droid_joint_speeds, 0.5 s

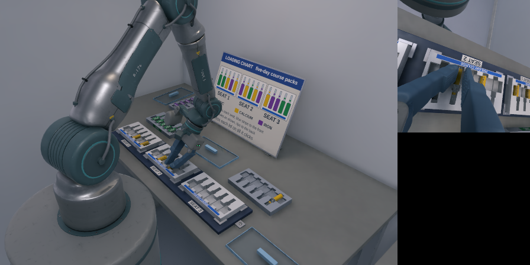R joints -7 44 117 27 49 -11, 383 126 43, -46 28 -84, 16 96 24, 13. Torso joints 252. Base. Camera -200 -585 718, 61 60 -52, 70 -72 -1

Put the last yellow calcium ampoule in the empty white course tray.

[-0.01, -0.04, -0.19, -0.58, 0.29, -0.29, 0.86, 0.000, 0.000, 0.000, 0.000]
